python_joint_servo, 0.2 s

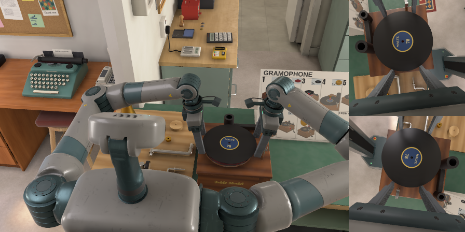R joints 79 65 -65 119 -81 98 -36, 499 -335 1014, 0 17 -99, 100 0 0, 86. L joints 86 4 -75 101 -92 95 7, 499 -132 1013, 0 -16 -99, -100 -1 0, 86. Torso joints 690. Base. Camera -389 -190 1940, 74 13 -66, 12 -99 -6
right.servo_j([1.378, 1.143, -1.128, 2.081, -1.410, 1.702, -0.626])
right.gripper.move(0.086)
left.servo_j([1.507, 0.074, -1.315, 1.771, -1.607, 1.665, 0.127])
left.gripper.move(0.086)
torso.move(0.690)
base.move(0.000, 0.000, 0.000)

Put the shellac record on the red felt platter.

right.servo_j([1.372, 1.142, -1.129, 2.085, -1.413, 1.694, -0.625])
left.servo_j([1.501, 0.075, -1.317, 1.775, -1.612, 1.658, 0.119])
